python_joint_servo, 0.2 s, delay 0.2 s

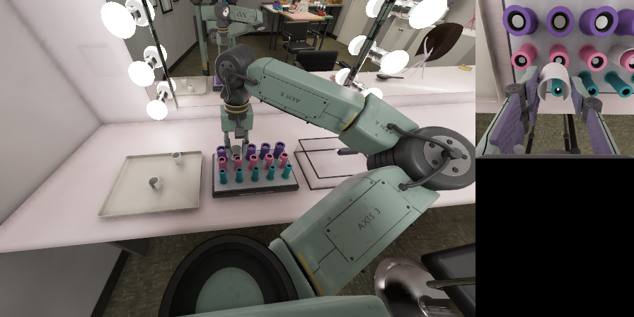R joints 71 105 -68 121 -65 100 -125, 597 -40 166, 0 0 -100, 1 -100 0, 36. Torso joints 567. Base. Head -6 49. Camera 234 -8 534, 66 -7 -75, -10 -100 0
arm.servo_j([1.232, 1.838, -1.185, 2.111, -1.137, 1.742, -2.178])
arm.gripper.move(0.036)
torso.move(0.567)
base.move(0.000, 0.000, 0.000)
head.move(-0.099, 0.851)

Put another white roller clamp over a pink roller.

arm.servo_j([1.349, 1.846, -1.246, 2.054, -1.176, 1.715, -2.369])
arm.gripper.move(0.032)
torso.move(0.569)
